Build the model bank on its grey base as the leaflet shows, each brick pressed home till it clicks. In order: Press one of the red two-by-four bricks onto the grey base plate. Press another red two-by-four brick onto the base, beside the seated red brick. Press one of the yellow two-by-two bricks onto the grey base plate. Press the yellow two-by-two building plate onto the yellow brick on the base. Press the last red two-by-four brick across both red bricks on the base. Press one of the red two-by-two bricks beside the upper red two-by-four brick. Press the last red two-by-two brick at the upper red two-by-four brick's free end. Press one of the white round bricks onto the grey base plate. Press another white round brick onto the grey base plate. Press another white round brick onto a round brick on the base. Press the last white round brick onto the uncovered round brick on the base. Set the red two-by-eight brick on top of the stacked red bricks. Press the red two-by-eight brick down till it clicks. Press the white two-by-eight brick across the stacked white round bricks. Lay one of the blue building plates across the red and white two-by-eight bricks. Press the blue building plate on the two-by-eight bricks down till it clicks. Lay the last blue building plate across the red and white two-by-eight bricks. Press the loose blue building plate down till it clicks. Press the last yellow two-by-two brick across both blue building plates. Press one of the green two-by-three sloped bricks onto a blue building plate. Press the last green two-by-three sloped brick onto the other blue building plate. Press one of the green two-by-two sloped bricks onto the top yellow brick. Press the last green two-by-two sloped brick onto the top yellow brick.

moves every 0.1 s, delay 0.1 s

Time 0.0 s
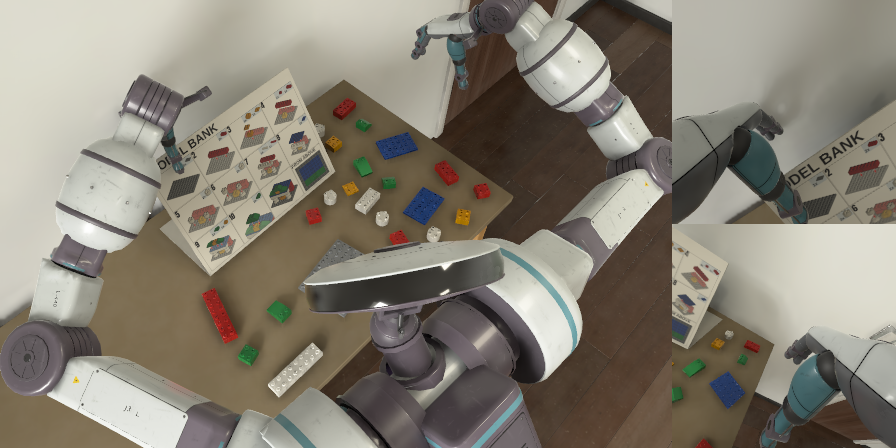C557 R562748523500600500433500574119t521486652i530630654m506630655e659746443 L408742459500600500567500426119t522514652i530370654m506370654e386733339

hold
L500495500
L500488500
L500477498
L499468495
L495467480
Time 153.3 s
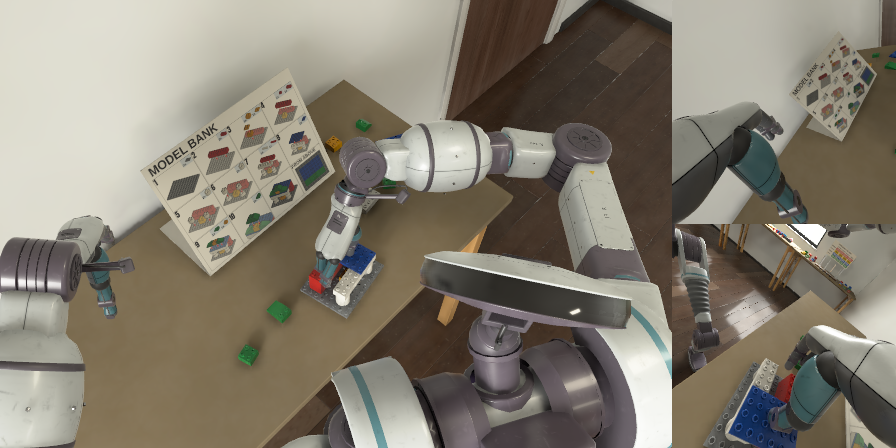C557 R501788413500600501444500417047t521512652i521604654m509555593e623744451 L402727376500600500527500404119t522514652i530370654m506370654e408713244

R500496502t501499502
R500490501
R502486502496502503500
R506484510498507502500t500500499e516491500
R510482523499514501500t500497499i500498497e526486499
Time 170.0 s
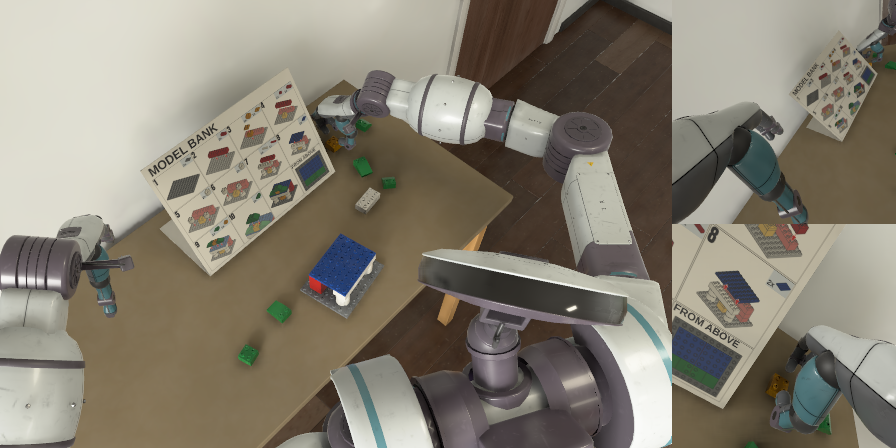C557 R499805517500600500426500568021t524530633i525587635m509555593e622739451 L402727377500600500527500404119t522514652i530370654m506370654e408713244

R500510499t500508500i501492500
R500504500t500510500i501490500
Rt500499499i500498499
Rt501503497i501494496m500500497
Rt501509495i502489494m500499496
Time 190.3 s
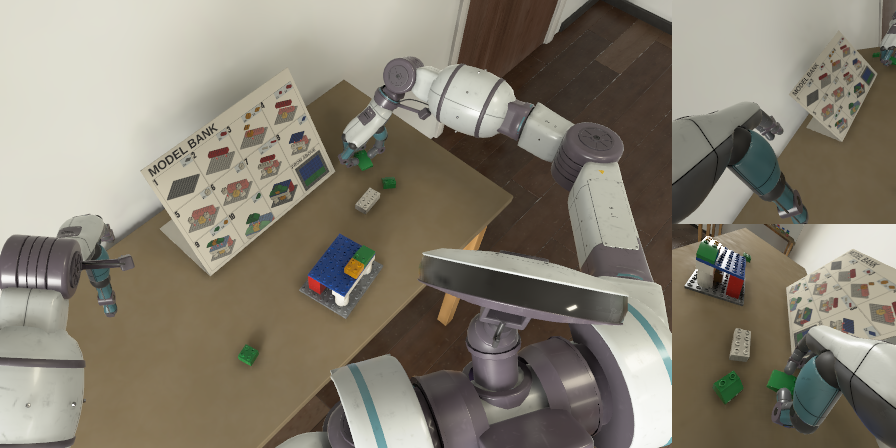C557 R516800498500600501411500454013t524534633i526580635m509554582e629743450 L402727377500600500527500404119t522514652i530370654m506370654e408713244

R495469456499515500500
R494471447500518500500m500501498e535478495
R494474443500519500500e533476494
R493476441500519501500e528473494
R493478441499519501500e523473494
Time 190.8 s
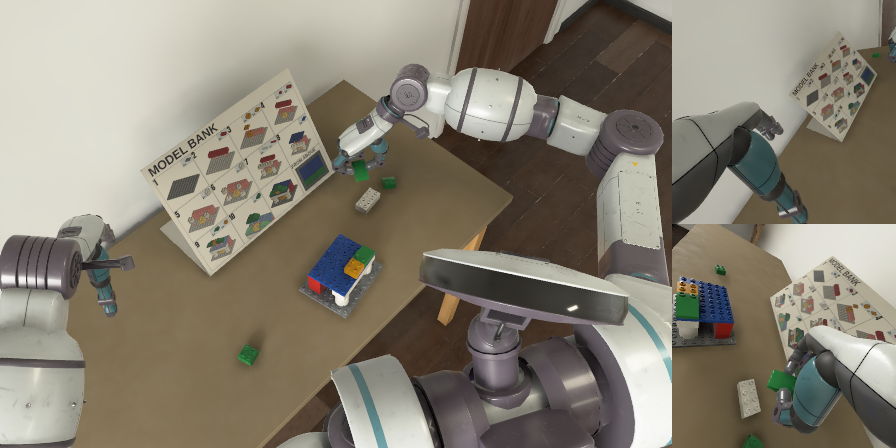C557 R513785474501600501402501480013t524534633i526580635m509556578e643732448 L402727377500600500527500404119t522514652i530370654m506370654e408713244

R493479440499519501500
R493480440499519500500
R493483439499520500500
R493487440499520501500e495478500
R493494439499519501500e488482502 Le500501500
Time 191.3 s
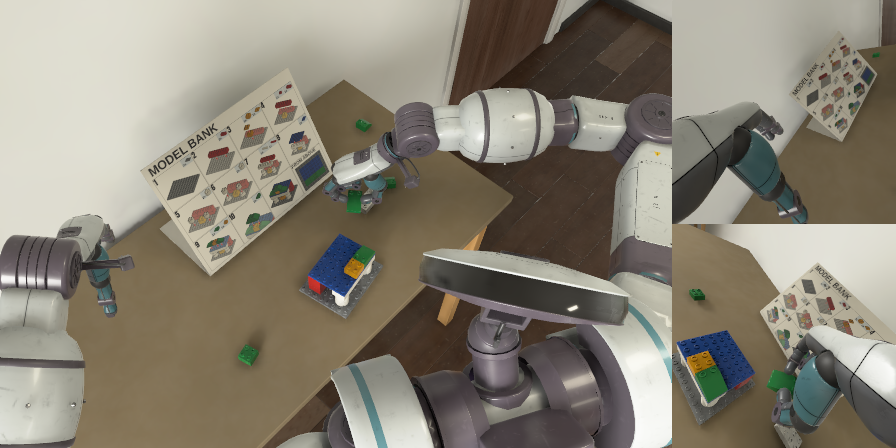C557 R509774441500600501402500517013t524534633i526580635m509556578e649717446 L402727376500600500527500404119t522514652i530370654m506370654e408713244

R493501438499519500500
R492504438499519500500
R493510440499519500500
R492511443500518500500e451500509
R494517456500515500500e455502507
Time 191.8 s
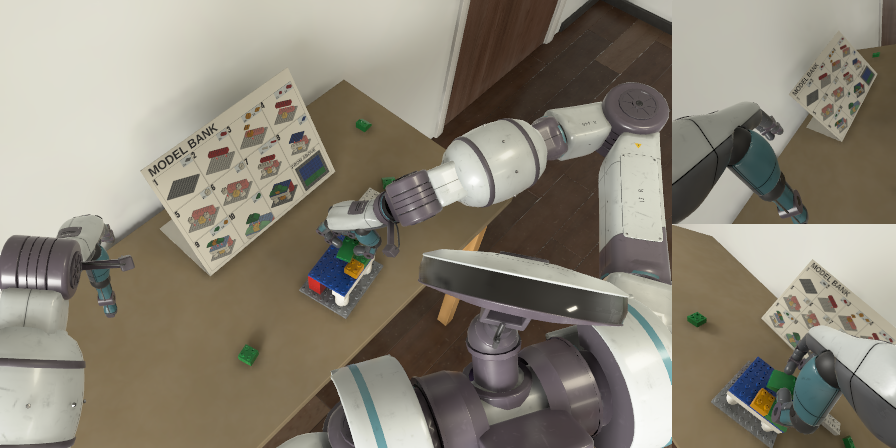C557 R506777414500600500411500545013t524534633i526580635m509556578e638715449 L402727376500600500527500404119t522514652i530370654m506370654e408713244

R496525474500509500500
R499528490
R501523497
R501514500500500499500
R500507500
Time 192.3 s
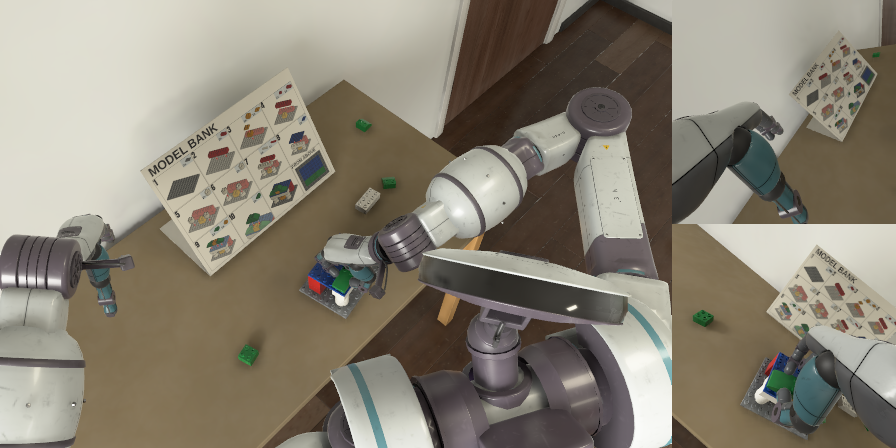C557 R505788404500600500416500555013t524534633i526580635m509556578e625721452 L402727377500600500527500404119t522514652i530370654m506370654e408713244

hold
hold
hold
R500501502
R499503503500501500500
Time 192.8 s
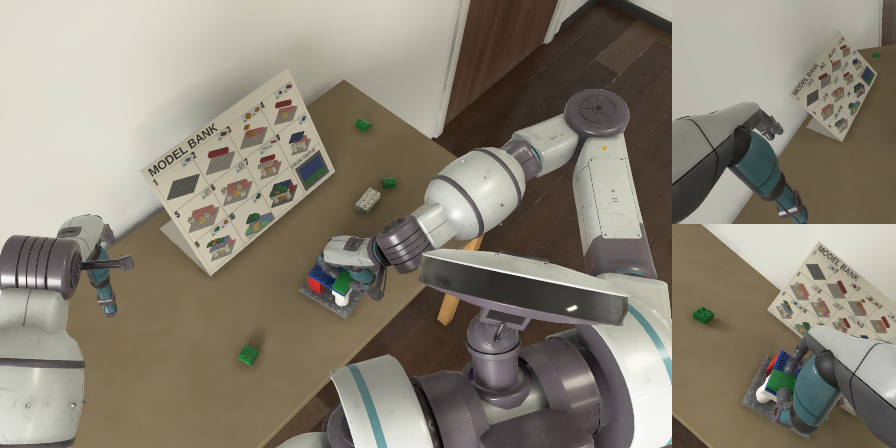C557 R505789404500600500416500555013t524534633i526580635m509556578e625722452 L402727377500600500527500404119t522514652i530370654m506370654e408713244

R499504503
R500504502
R500504501e500500500
R500504500e502500501
hold
